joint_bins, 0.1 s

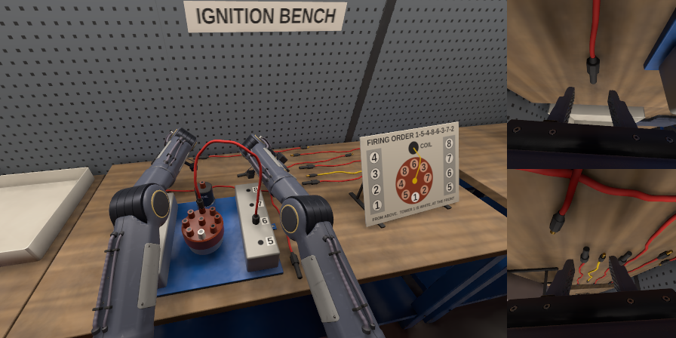R joints -22 76 -1 20 -63 92 -89, 712 -135 917, 26 -66 -71, 93 37 0, 49. L joints -2 63 -6 29 -55 91 -86, 669 387 918, -4 64 -76, -100 -6 0, 48. Torso joints 405. Base. Camera 62 2 1433, 80 1 -60, 1 -100 0

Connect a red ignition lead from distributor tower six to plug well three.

128 126 129 131 129 129 131 114 128 128 128 128 128 128 128 111 128 128 128 128
